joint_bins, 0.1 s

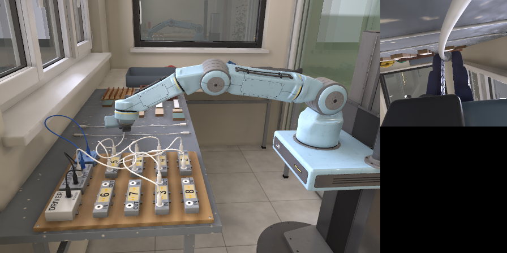R joints -2 75 -18 47 -58 63 -96, 788 -196 39, 16 -76 -63, 98 21 0, 10. Torso joints 467. Camera 641 968 500, -10 -92 -37, -99 10 2

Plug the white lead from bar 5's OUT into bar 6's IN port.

128 127 131 115 134 150 115 0 128
